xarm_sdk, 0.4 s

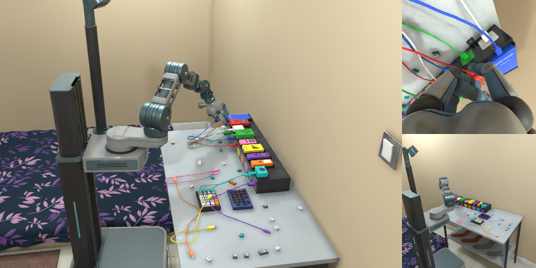R 590 385 98, 52 3 -85, 84 15 52, 0, tips 0 21 128, 11 0 159, 0 -19 95, -15 0 161. Base. Camera 322 -1707 1115, 6 89 -46, 100 -6 2
arm.set_servo_cartesian([590.2, 385.1, 97.8, 148.5, 2.9, 98.2])
arm.set_gripper_position(0)
arm.move_thumb(0.0, 21.5, 128.0)
arm.move_index(11.0, 0.0, 159.2)
arm.move_middle(0.0, -18.6, 95.3)
arm.move_ring(-15.3, 0.0, 161.2)
base.move(0.0, 0.0, 0.0)

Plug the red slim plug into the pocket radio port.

arm.set_servo_cartesian([593.6, 386.0, 97.0, 146.5, 2.7, 98.2])
arm.move_thumb(0.0, 27.4, 121.6)
arm.move_index(-2.2, 0.0, 152.4)
arm.move_middle(0.0, -23.3, 98.0)
arm.move_ring(-0.8, 0.0, 154.3)
